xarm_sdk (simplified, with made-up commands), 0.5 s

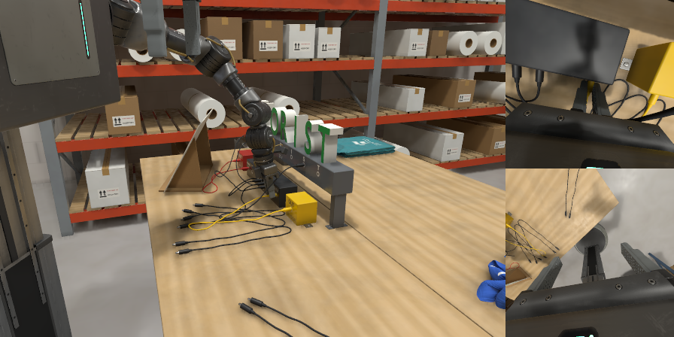R 378 -78 534, 0 0 -100, 0 -100 0, 110. L 406 593 49, 17 10 -98, 50 -86 0, 11. Base. Camera 580 -557 530, -19 93 -32, 98 20 -1
right.set_servo_cartesian([378.0, -77.6, 534.1, -180.0, -0.1, 0.0])
right.set_gripper_position(850)
left.set_servo_cartesian([405.6, 592.7, 49.0, -180.0, -11.6, 30.2])
left.set_gripper_position(83)
base.move(0.0, 0.0, 0.0)

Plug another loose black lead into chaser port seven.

right.set_servo_cartesian([379.7, -76.4, 533.7, -180.0, 0.0, 0.0])
left.set_servo_cartesian([406.7, 594.7, 47.4, -179.9, -12.1, 30.4])
left.set_gripper_position(175)
base.move(0.2, 0.0, 0.0)
